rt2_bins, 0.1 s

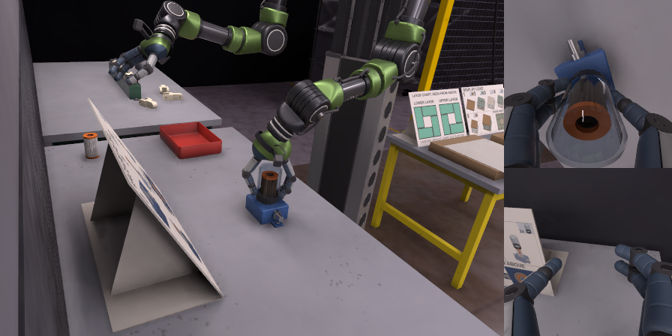R 647 -321 274, 80 -14 -59, -17 -99 0, 69, tips 0 -44 146, 12 43 147, -12 43 147. L 549 95 67, -2 1 -100, 65 -76 -2, 47, tips 0 34 145, 12 -31 146, -12 -31 146. Base. Camera 1246 555 523, -72 -54 -43, -62 78 7

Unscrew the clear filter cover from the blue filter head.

0 128 128 128 128 128 128 114 128 128 128 128 128 128 128 128 128 128 128 129 128 127 140 188 128 128 128 128 128 128 128 128 128 128 128 128
